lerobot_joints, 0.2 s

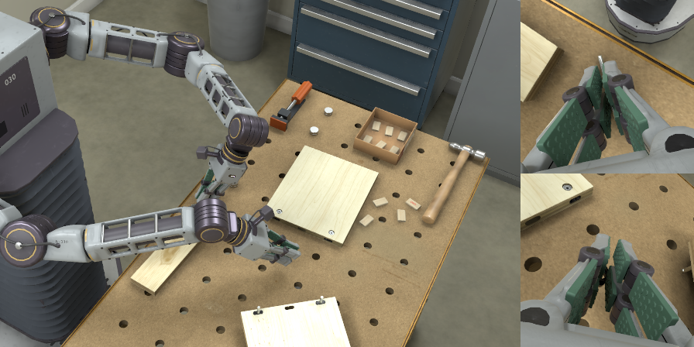R joints 68 0 -45 49 -134 54 -5, 860 74 59, 61 47 -64, 61 -79 0, 8. L joints 74 37 -67 80 101 -101 90, 594 150 26, -30 -32 -90, -73 69 0, 5. Torso joints 272. Camera 1207 -827 1373, -29 61 -74, 88 48 5
{"right_j1.pos": 67.7, "right_j2.pos": 0.2, "right_j3.pos": -45.2, "right_j4.pos": 49.5, "right_j5.pos": -133.6, "right_j6.pos": 53.7, "right_j7.pos": -5.1, "right_grip.pos": 7, "left_j1.pos": 73.9, "left_j2.pos": 37.0, "left_j3.pos": -67.1, "left_j4.pos": 79.7, "left_j5.pos": 100.9, "left_j6.pos": -101.1, "left_j7.pos": 90.2, "left_grip.pos": 4, "t1.pos": 272.4}

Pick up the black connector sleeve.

{"right_j1.pos": 63.4, "right_j2.pos": 4.1, "right_j3.pos": -45.6, "right_j4.pos": 60.8, "right_j5.pos": -142.9, "right_j6.pos": 57.8, "right_j7.pos": 8.7, "right_grip.pos": 0, "left_j1.pos": 73.6, "left_j2.pos": 37.0, "left_j3.pos": -67.2, "left_j4.pos": 79.7, "left_j5.pos": 100.8, "left_j6.pos": -100.9, "left_j7.pos": 90.1, "left_grip.pos": 0, "t1.pos": 273.4}
